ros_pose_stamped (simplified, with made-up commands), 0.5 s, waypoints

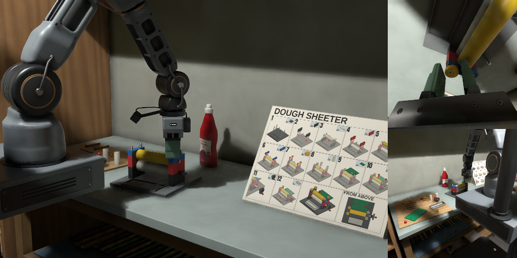R 412 -109 108, 0 1 -100, 70 71 0, 30. Base. Camera -605 -1067 483, 74 64 -22, 66 -75 0
pose: {position: {x: 0.4121, y: -0.1086, z: 0.1079}, orientation: {x: -0.380, y: -0.925, z: -0.003, w: 0.001}}
gripper: {position: 0.0304}
base: {forward: 0.0000, left: 0.0000, turn_left: 0.000}

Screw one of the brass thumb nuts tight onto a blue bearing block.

pose: {position: {x: 0.4120, y: -0.1085, z: 0.1080}, orientation: {x: 0.135, y: -0.991, z: -0.002, w: -0.002}}
base: {forward: -0.0001, left: 0.0000, turn_left: 0.000}
